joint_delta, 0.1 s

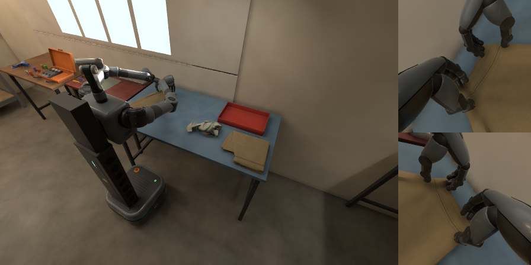R joints 72 20 -63 61 57 -55 26, 730 55 44, 0 1 -100, 86 52 1, 40, tips 17 18 124, 26 74 125, 6 74 125, -15 75 121. L joints 86 55 -97 79 92 -32 15, 732 177 40, 1 0 -100, -87 49 -1, 39, tips 17 -19 124, 26 -75 124, 6 -75 125, -15 -75 121. Torso joints 554. Base. Camera -423 -904 965, 62 35 -70, 50 -87 1

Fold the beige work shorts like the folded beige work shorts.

R486502496506487514503499t500500500i500499500m500500500r500500500 L490492498493491511504501t500500500i500500500m500500500r500500500 B500500500
